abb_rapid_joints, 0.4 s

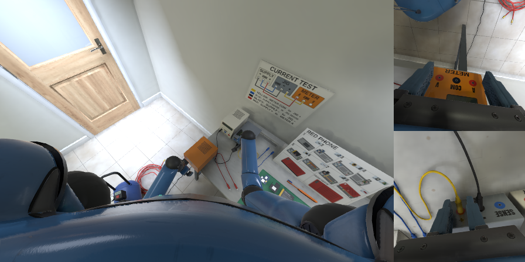R joints 3 9 80 -8 -79 37, 528 -265 46, 17 -14 -97, 63 78 0, 28. L joints -19 -22 114 5 -77 -20, 329 109 64, 20 -16 -97, 62 78 0, 94. Torso joints 795. Base. Camera 98 8 906, 52 6 -85, 12 -99 0
T_ROB_R: MoveAbsJ [2.6,9.0,79.9,-7.8,-78.5,37.1], vmax, fine, tool0;
T_ROB_R: g_MoveTo 28.5;
T_ROB_L: MoveAbsJ [-19.0,-22.1,113.6,5.2,-77.3,-19.9], vmax, fine, tool0;
T_ROB_L: g_MoveTo 94.0;
Set_torso [795.1];
Set_base [0.0,0.0,0.0];

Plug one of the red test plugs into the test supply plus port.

T_ROB_R: MoveAbsJ [1.8,7.0,85.4,-8.0,-82.3,38.5], vmax, fine, tool0;
T_ROB_L: MoveAbsJ [-19.0,-22.2,113.6,5.2,-77.3,-19.9], vmax, fine, tool0;
